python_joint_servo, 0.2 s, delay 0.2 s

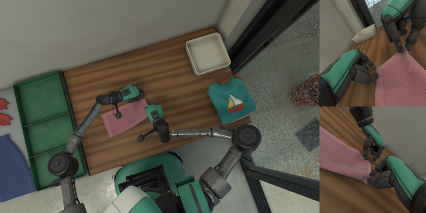R joints 102 66 -113 136 28 -64 85, 459 -161 58, 14 1 -99, 99 8 14, 0, tips 16 38 125, 18 54 126, 6 45 63, -11 43 56, -22 42 51. L joints 82 11 -89 58 126 -42 -51, 559 -135 24, -14 -34 -93, -26 92 -30, 3, tips 15 -33 125, 16 -60 125, 6 -44 75, -10 -40 66, -21 -39 60. Torso joints 203. Base. Camera 301 -155 1164, 16 -5 -99, -32 -95 0
right.servo_j([1.783, 1.145, -1.976, 2.370, 0.491, -1.111, 1.486])
right.gripper.move(0.000)
right.move_thumb(0.016, 0.038, 0.125)
right.move_index(0.018, 0.054, 0.126)
right.move_middle(0.006, 0.045, 0.063)
right.move_ring(-0.011, 0.043, 0.056)
right.move_little(-0.022, 0.042, 0.051)
left.servo_j([1.423, 0.195, -1.550, 1.011, 2.203, -0.731, -0.897])
left.gripper.move(0.003)
left.move_thumb(0.015, -0.033, 0.125)
left.move_index(0.016, -0.060, 0.125)
left.move_middle(0.006, -0.044, 0.075)
left.move_ring(-0.010, -0.040, 0.066)
left.move_little(-0.021, -0.039, 0.060)
torso.move(0.203)
base.move(0.000, 0.000, 0.000)

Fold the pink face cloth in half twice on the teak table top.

right.servo_j([1.792, 1.146, -1.969, 2.367, 0.509, -1.111, 1.474])
right.move_thumb(0.016, 0.052, 0.120)
right.move_index(0.019, 0.037, 0.120)
right.move_ring(-0.011, 0.044, 0.055)
right.move_little(-0.021, 0.041, 0.052)
left.servo_j([1.421, 0.194, -1.549, 1.010, 2.203, -0.731, -0.899])
left.gripper.move(0.005)
left.move_thumb(0.014, -0.032, 0.125)
left.move_index(0.015, -0.060, 0.125)
left.move_middle(0.006, -0.044, 0.074)
